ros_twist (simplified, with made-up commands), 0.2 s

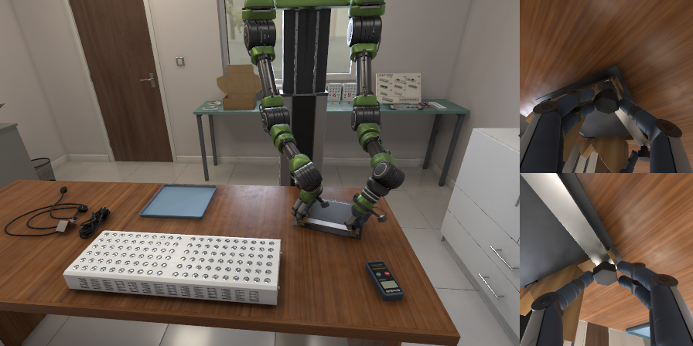R 498 -67 59, -22 -22 -95, 71 -71 0, 32, tips 0 -26 145, 12 24 147, -12 24 147. L 572 119 56, -34 -6 -94, 55 -82 -15, 34, tips 0 26 145, 12 -25 147, -12 -24 147. Base. Camera 1424 -205 704, -89 -2 -45, -1 100 -3

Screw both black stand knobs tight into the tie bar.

right_twist: {linear: {x: -0.001, y: -0.002, z: -0.001}, angular: {x: 0.00, y: 0.00, z: -0.62}}
right_gripper: {position: 0.025}
right_thumb: {thumb_x: 0.000, thumb_y: 0.004, thumb_z: 0.000}
right_index: {index_x: 0.000, index_y: -0.023, index_z: 0.000}
right_middle: {middle_x: 0.000, middle_y: -0.019, middle_z: 0.000}
left_twist: {linear: {x: -0.001, y: 0.000, z: -0.002}, angular: {x: 0.02, y: 0.00, z: -0.64}}
left_gripper: {position: 0.030}
left_thumb: {thumb_x: 0.000, thumb_y: 0.013, thumb_z: 0.001}
left_index: {index_x: 0.000, index_y: 0.019, index_z: 0.000}
left_middle: {middle_x: 0.000, middle_y: 0.019, middle_z: 0.000}
cmd_vel: {linear: {x: 0.000, y: 0.000}, angular: {z: 0.00}}
